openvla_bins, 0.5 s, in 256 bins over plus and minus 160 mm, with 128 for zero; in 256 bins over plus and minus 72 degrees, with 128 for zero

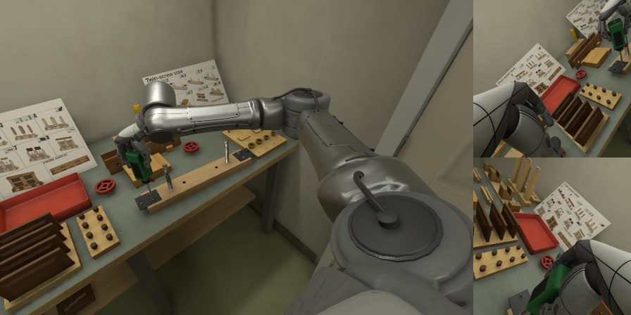R -292 18 681, -1 79 62, -95 -20 24, 36, tips 14 24 134, 26 75 136, 7 77 135, -12 73 131. L -521 173 346, 0 76 65, 35 60 -71, 8, tips 17 -33 123, 18 -68 123, 6 -47 80, -11 -43 71. Base. Head -41 40. Camera 1475, 0 -76 -65

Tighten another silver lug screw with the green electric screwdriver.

128 131 130 128 128 128 52 127 128 128 128 128 128 128 128 128 128 128 128 128 128 128 128 128 128 21 128 128 128 128 128 128 128 128 128 128 128 128 128 128 128 128 128
